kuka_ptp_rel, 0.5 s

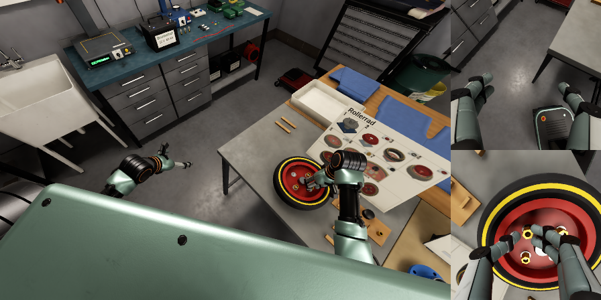R joints 4 13 100 13 -103 -102, 433 -303 99, 0 0 -100, -25 97 0, 16, tips 0 -17 145, 12 16 147, -12 16 146. L joints -31 35 127 21 -53 103, 402 300 151, 60 -11 -79, -18 -98 0, 107, tips 0 63 145, 12 -61 147, -12 -62 147. Torso joints 931. Base. Camera 118 16 797, 50 12 -86, 23 -97 0

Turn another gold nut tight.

R: PTP_REL {A1 -0.07, A2 -0.39, A3 -1.49, A4 -0.42, A5 1.75, A6 -36.91}
R: GRIP(16.1)
L: GRIP(106.9)
